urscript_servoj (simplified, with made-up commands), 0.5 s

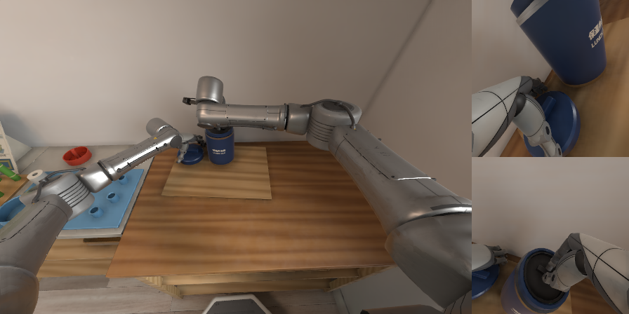R joints 81 23 -75 84 44 -89 96, 753 29 202, 4 1 -100, 95 -31 3, 0, tips 17 38 134, 17 61 136, 7 49 68, -11 46 60. L joints 52 39 -53 79 60 -51 6, 768 177 30, -1 0 -100, -78 63 1, 104, tips 7 29 124, 25 -128 125, 7 -129 125, -11 -129 121. Torso joints 780. Base. Camera 139 -3 631, 70 -4 -71, -6 -100 0
right: servoj([1.4112, 0.4061, -1.3028, 1.4708, 0.7751, -1.5450, 1.6791])
right: rq_move(254)
right: set_thumb([0.017, 0.038, 0.134])
right: set_index([0.017, 0.061, 0.136])
right: set_middle([0.007, 0.049, 0.068])
right: set_ring([-0.011, 0.046, 0.060])
left: servoj([0.9014, 0.6800, -0.9314, 1.3819, 1.0514, -0.8969, 0.0975])
left: rq_move(0)
left: set_thumb([0.007, 0.029, 0.124])
left: set_index([0.025, -0.128, 0.125])
left: set_middle([0.007, -0.129, 0.125])
left: set_ring([-0.011, -0.129, 0.121])
set_torso([0.780])
set_base([0.000, 0.000, 0.0000])

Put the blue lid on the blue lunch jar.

right: servoj([1.4102, 0.4687, -1.2706, 1.5459, 0.7894, -1.5518, 1.6877])
right: rq_move(241)
right: set_thumb([0.016, 0.033, 0.133])
right: set_index([0.017, 0.065, 0.135])
right: set_middle([0.007, 0.048, 0.068])
left: servoj([0.9015, 0.6780, -0.9322, 1.3788, 1.0485, -0.8952, 0.0973])
left: set_thumb([0.005, 0.020, 0.129])
left: set_index([0.025, -0.113, 0.133])
left: set_middle([0.007, -0.118, 0.131])
left: set_ring([-0.011, -0.118, 0.128])
set_base([0.000, 0.000, -0.0002])
